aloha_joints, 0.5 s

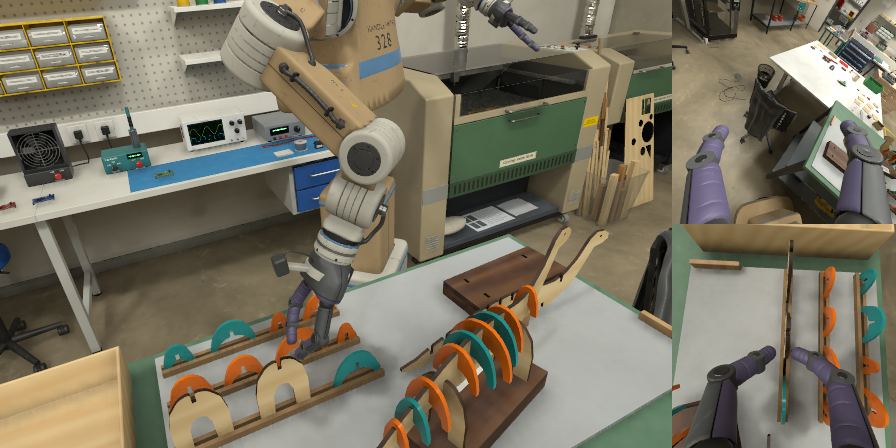R joints 81 84 -120 82 -71 -16 -44, 131 -687 150, -32 -33 -89, -72 70 0, 17, tips 0 -17 146, 0 16 147. L joints 40 77 -19 142 -60 -21 -123, 425 292 438, 78 -35 -52, -12 -90 43, 126, tips 0 75 146, 0 -74 147. Torso joints 735. Base. Camera 381 -1117 619, -33 81 -49, 94 35 -6
[0.697, 1.352, -0.338, 2.478, -1.050, -0.362, -2.149, 1.00, 0.000, 0.075, 0.146, 0.000, -0.074, 0.147, 1.422, 1.471, -2.091, 1.438, -1.237, -0.273, -0.770, 0.14, 0.000, -0.017, 0.146, 0.000, 0.016, 0.147, 0.735, 0.000, 0.000, 0.000]

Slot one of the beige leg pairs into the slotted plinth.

[0.697, 1.352, -0.338, 2.478, -1.050, -0.362, -2.149, 1.00, 0.000, 0.075, 0.146, 0.000, -0.074, 0.147, 1.320, 1.434, -2.134, 1.375, -1.094, -0.234, -0.781, 0.14, 0.000, -0.018, 0.146, 0.000, 0.017, 0.146, 0.735, 0.000, 0.000, 0.000]
